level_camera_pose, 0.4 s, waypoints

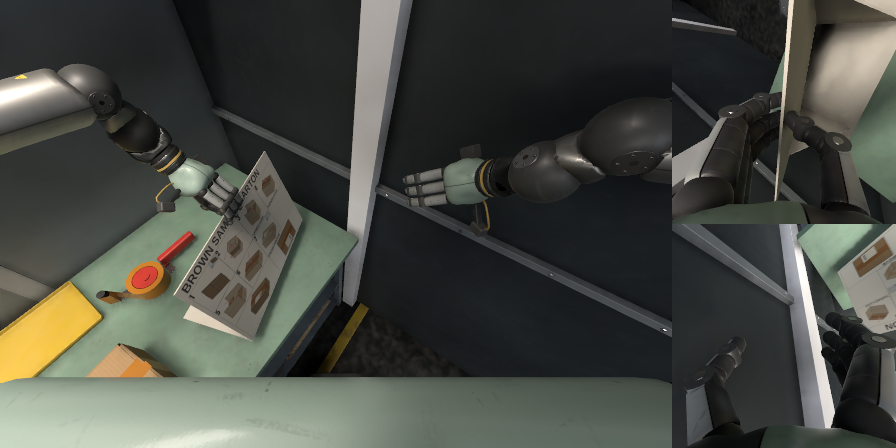R 206 416 388, -25 75 61, -94 -4 -33, 92, tips 0 -56 145, 23 54 147, 0 54 147, -23 54 146. L -245 494 376, 48 87 -12, -84 50 21, 0, tips 0 9 143, 23 -5 145, 0 -5 146, -23 -5 146. Base. Head 0 55. Camera 821, 0 82 57, 100 0 0
R552604347475575561406496467092t500500500i500500500m500500500r500500500 L439623344548587488416550521000t500500500i500500500m500500500r500500500 B500500500 E500500

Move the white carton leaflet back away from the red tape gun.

L439629344545587480420549534000t500473484i500517491m500518490r500518491
